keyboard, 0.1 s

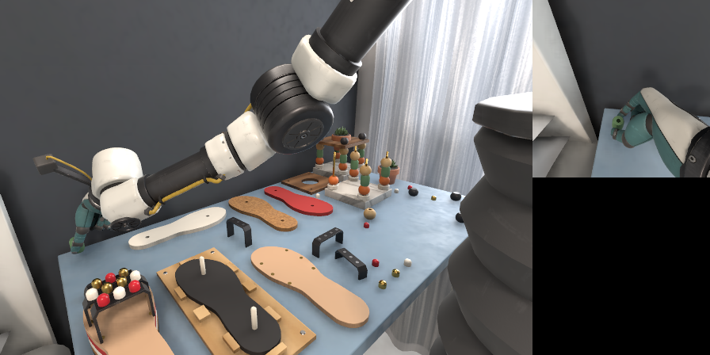R -401 304 504, -46 87 -20, -41 0 91, 11, tips 16 27 124, 16 60 126, 6 45 63, -10 42 57, -21 41 51. Base. Camera 346, -1 33 94, 100 4 0

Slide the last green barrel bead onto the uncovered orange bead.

> d8 r11 s13 q1 x11
